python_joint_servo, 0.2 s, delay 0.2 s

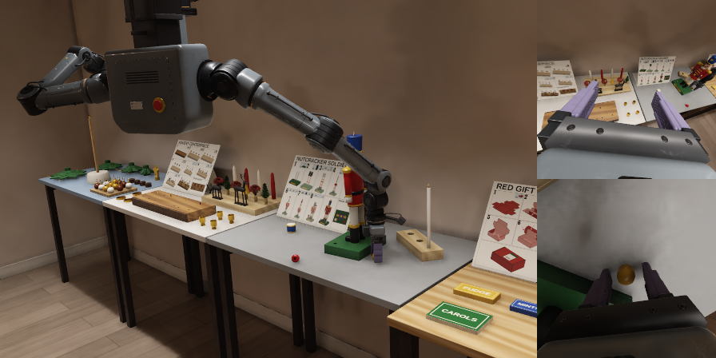R joints 21 56 -50 47 -51 -7 -52, 336 -603 798, 0 0 -100, -89 -46 0, 54. L joints 112 115 -79 121 -61 34 -101, 385 452 1428, 69 -55 -48, -62 -78 0, 94. Torso joints 610. Base. Camera -1369 -1187 1532, 84 49 -23, 49 -87 -7
right.servo_j([0.371, 0.976, -0.880, 0.817, -0.890, -0.128, -0.909])
right.gripper.move(0.054)
left.servo_j([1.949, 2.001, -1.372, 2.113, -1.069, 0.600, -1.763])
left.gripper.move(0.094)
torso.move(0.610)
base.move(0.000, 0.000, 0.000)

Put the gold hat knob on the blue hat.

right.gripper.move(0.017)
